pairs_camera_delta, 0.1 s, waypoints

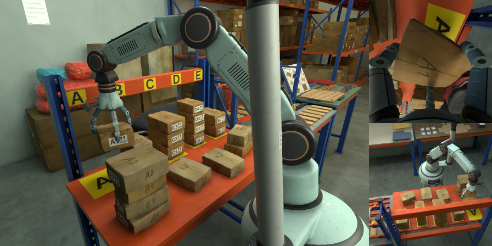R -266 26 818, 2 92 39, -45 -34 83, 130, tips 0 -72 148, 64 35 147, -65 36 148. Base. Camera 545, -2 -93 -37

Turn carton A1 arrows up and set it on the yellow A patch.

position x=-53 y=+92 z=+25 rotation rx=+8.3 ry=-14.4 rz=+0.5 grip=-15 thumb thumb_x=+1 thumb_y=+7 thumb_z=+1 index index_x=-21 index_y=-6 index_z=+3 middle middle_x=+19 middle_y=-6 middle_z=+3 | base forward=+0 left=+0 turn_left=+0.0
